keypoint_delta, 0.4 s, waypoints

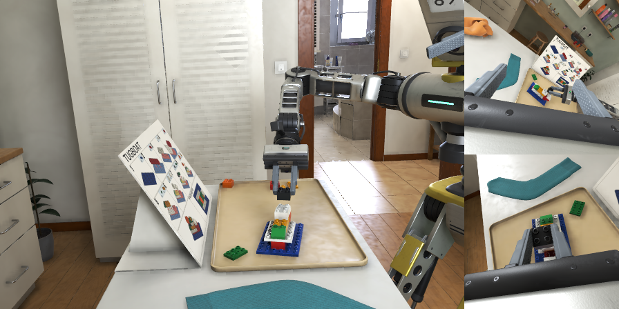R 109 336 909, -16 62 -77, -98 1 21, 30. L 355 48 660, -93 36 7, -9 -42 90, 110. Base. Camera 1263, -1 26 97, 100 5 0

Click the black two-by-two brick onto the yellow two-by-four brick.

R488513465486500501506500499 L500500500 B500500500
